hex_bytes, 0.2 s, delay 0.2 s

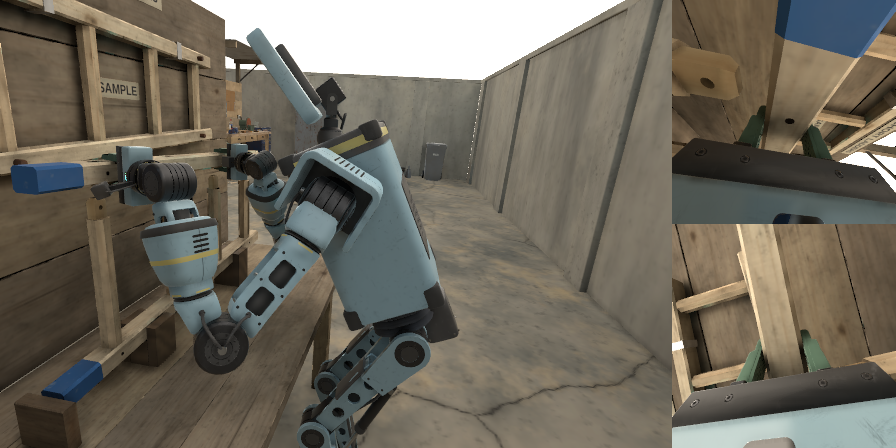R -381 156 1264, -80 3 60, 0 100 -5, 45. L -464 135 791, -83 3 56, 0 -100 5, 45. Base. Camera 620, 2 27 96, 100 -6 0

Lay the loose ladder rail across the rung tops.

7D782A7DA8148077F7AF182B7DF7DA800800800AED800800800
